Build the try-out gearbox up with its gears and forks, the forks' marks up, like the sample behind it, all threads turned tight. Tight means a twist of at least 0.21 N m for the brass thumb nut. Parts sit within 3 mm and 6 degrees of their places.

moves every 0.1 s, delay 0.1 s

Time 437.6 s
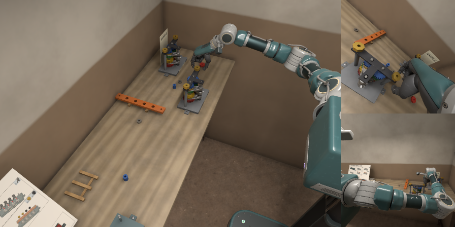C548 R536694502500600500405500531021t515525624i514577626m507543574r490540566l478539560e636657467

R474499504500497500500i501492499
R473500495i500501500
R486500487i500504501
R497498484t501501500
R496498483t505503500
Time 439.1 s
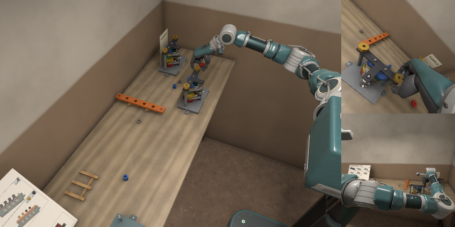C548 R534694500499600500403499525020t516525624i516577626m507543574r490540566l478539560e635658467

R493499509500499499500i500487498
R474499503500497499500i501490498
R474500493i500500501
R487500486501499500500i500504501
R498498484
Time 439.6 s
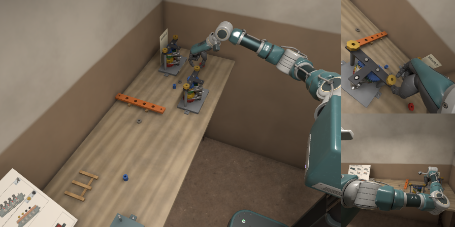C548 R530694505500600499403500523016t514523625i515565625m507543574r490540566l478539560e626661466

R497499483t505503500
R491499483t507505500
R490499484t508506500
R506499488500498500500t508510499
R526500494500497500500t504508499
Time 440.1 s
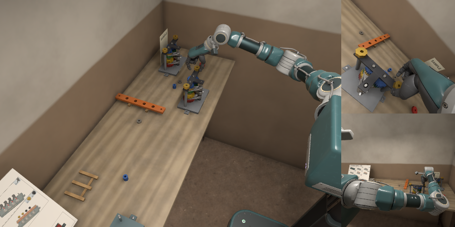C548 R527694498500600500403500522021t515520625i515569625m507543574r490540566l478539560e626662466

R528499503t499501500
R516499510t497498500
R506499514500500500500
R506499517
R510500519t499499500i499494499
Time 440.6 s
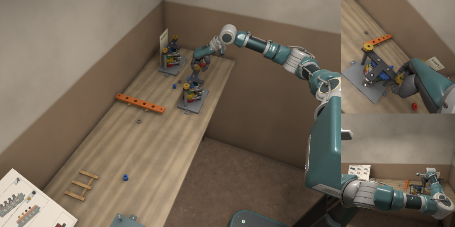C548 R534694498499600500402499518018t516525624i517574626m507543574r490540566l478539560e634659466

R513500518i498491499
R510499509i499487498
R504498500i500491498
Ri500499500
Ri500503501
